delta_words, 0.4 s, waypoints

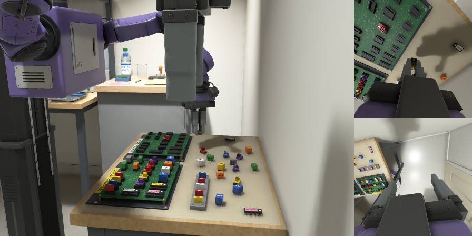R 11 50 367, 0 100 0, -14 0 -99, 94. L 65 288 992, 1 100 0, 97 0 26, 13. Base. Camera 357, 0 24 97, 100 1 0

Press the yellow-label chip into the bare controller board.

R right 0 L left 33 near 16 cw 53 close 13 B500500500
